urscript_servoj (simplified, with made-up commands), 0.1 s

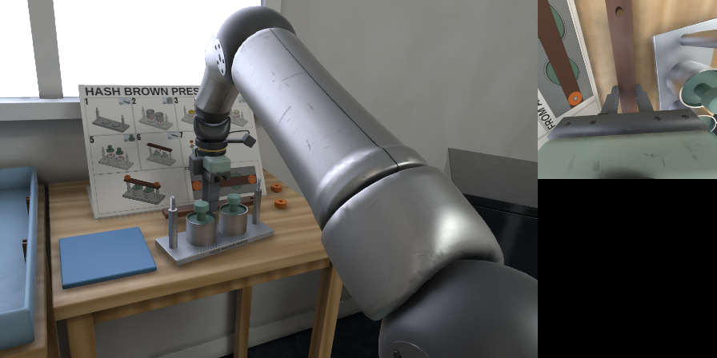R joints 0 62 -14 57 14 62 75, 722 -78 35, 0 0 -100, -100 -3 0, 29. Torso joints 473. Base. Camera -62 213 421, 82 -46 -36, -46 -88 8
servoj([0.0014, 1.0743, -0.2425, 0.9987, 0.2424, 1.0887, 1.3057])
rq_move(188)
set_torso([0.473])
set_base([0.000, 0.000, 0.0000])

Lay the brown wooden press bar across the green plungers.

servoj([-0.0157, 0.9569, -0.2424, 1.1135, 0.2246, 1.0996, 1.2640])
rq_move(211)
